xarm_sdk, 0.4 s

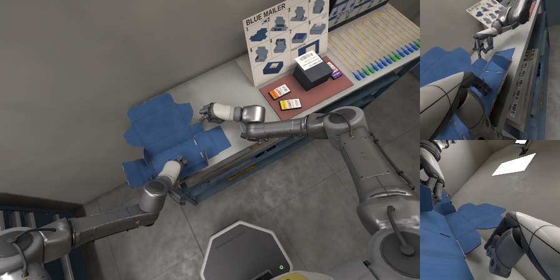R 710 -137 920, 44 60 -67, 40 53 74, 0, tips 22 47 87, 19 52 135, 6 47 80, -11 43 71. L 535 57 898, 2 -1 -100, -77 64 -3, 88, tips 10 2 134, 26 -103 136, 7 -102 136, -11 -44 72. Base. Camera 279 -17 1786, 35 -11 -93, -46 -88 -7
right.set_servo_cartesian([710.0, -136.8, 920.4, 132.0, -0.1, 143.1])
right.set_gripper_position(0)
right.move_thumb(22.4, 47.3, 86.7)
right.move_index(18.5, 51.9, 134.6)
right.move_middle(6.4, 47.3, 80.4)
right.move_ring(-10.6, 43.0, 71.5)
left.set_servo_cartesian([535.4, 56.7, 897.7, -178.5, 0.2, -130.0])
left.set_gripper_position(724)
left.move_thumb(10.0, 1.9, 133.6)
left.move_index(25.9, -103.2, 135.5)
left.move_middle(6.7, -102.2, 135.7)
left.move_ring(-10.5, -43.6, 71.6)
base.move(0.0, 0.0, 0.0)

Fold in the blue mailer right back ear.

right.set_servo_cartesian([670.8, -112.7, 922.3, 132.3, -0.2, 143.0])
right.move_thumb(22.7, 47.3, 86.7)
right.move_index(18.4, 51.8, 134.6)
right.move_middle(6.4, 46.6, 80.7)
right.move_ring(-10.7, 43.0, 71.4)
left.set_servo_cartesian([534.5, 57.8, 890.9, -180.2, -0.2, -130.0])
left.set_gripper_position(758)
left.move_thumb(10.4, 1.7, 133.5)
left.move_index(26.0, -103.2, 135.5)
left.move_middle(7.5, -110.3, 135.9)
left.move_ring(-10.5, -43.6, 70.8)
base.move(0.1, 0.0, 0.0)
